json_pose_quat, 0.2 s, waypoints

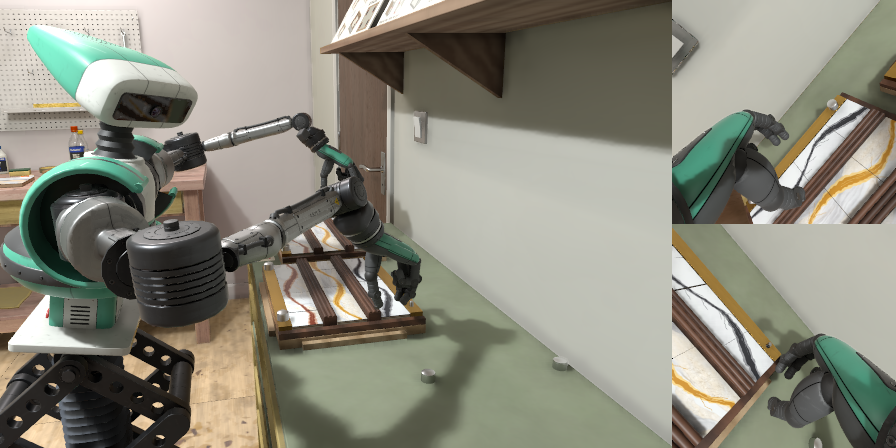R 523 -200 98, 0 0 -100, 96 30 0, 32, tips 15 23 124, 24 70 126, 6 70 125, -10 41 65, -22 40 59. L 571 396 170, 0 0 -100, -95 32 0, 65, tips 15 -7 124, 24 -87 125, 6 -87 125, -10 -40 66, -21 -40 59. Base. Camera 247 -1043 463, 20 95 -25, 98 -22 -2
{"right": {"position": [0.523, -0.200, 0.098], "rotation": [0.001, 0.594, 0.805, 0.000], "gripper": 0.032, "thumb": [0.015, 0.023, 0.124], "index": [0.024, 0.070, 0.126], "middle": [0.006, 0.070, 0.125], "ring": [-0.010, 0.041, 0.065], "little": [-0.022, 0.040, 0.059]}, "left": {"position": [0.571, 0.396, 0.170], "rotation": [0.001, -0.584, 0.812, 0.002], "gripper": 0.065, "thumb": [0.015, -0.007, 0.124], "index": [0.024, -0.087, 0.125], "middle": [0.006, -0.087, 0.125], "ring": [-0.010, -0.040, 0.066], "little": [-0.021, -0.040, 0.059]}, "base": [0.000, 0.000, 0.000]}

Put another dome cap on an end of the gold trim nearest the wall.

{"right": {"position": [0.528, -0.253, 0.099], "rotation": [0.001, 0.561, 0.828, 0.001], "little": [-0.021, 0.040, 0.059]}, "left": {"position": [0.571, 0.396, 0.171], "gripper": 0.066, "index": [0.024, -0.086, 0.125], "middle": [0.006, -0.086, 0.125]}}
